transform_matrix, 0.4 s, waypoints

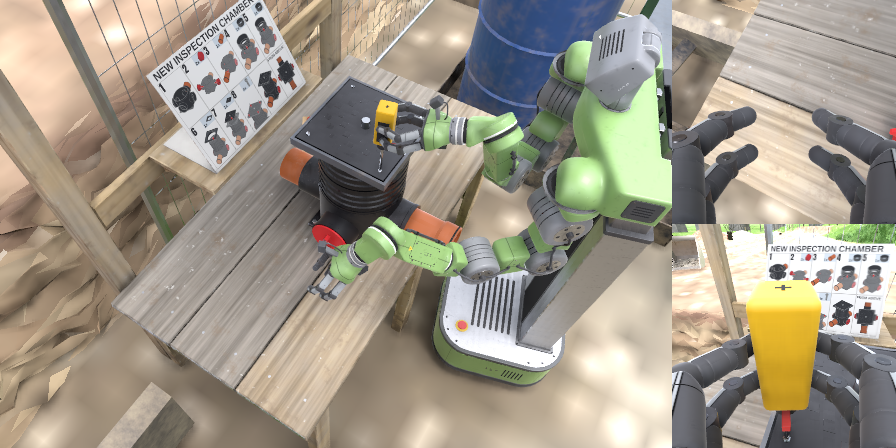R 505 149 582, 97 -3 -24, -3 -100 0, 34, tips 18 -24 146, 18 26 146, -18 26 146, -18 -25 146. L 589 414 278, 55 14 -82, 10 -99 -10, 45, tips 19 30 147, 18 -31 146, -18 -31 147, -18 31 147. Base. Camera 383 1004 1474, 15 -53 -83, -96 -27 0
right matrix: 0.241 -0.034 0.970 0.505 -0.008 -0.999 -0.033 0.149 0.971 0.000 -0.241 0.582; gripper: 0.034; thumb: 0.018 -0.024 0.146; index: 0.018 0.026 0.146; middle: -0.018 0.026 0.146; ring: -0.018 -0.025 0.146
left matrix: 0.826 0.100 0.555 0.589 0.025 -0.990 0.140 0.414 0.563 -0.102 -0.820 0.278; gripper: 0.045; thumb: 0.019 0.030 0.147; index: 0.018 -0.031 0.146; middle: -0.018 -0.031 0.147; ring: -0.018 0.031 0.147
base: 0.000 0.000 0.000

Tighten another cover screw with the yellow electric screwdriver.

right matrix: 0.243 -0.040 0.969 0.505 -0.007 -0.999 -0.039 0.148 0.970 0.003 -0.243 0.579; gripper: 0.020; thumb: 0.019 0.015 0.126; index: 0.020 -0.029 0.107; middle: -0.016 -0.028 0.108; ring: -0.016 0.027 0.113
left gripper: 0.046; index: 0.018 -0.031 0.147; middle: -0.018 -0.031 0.146
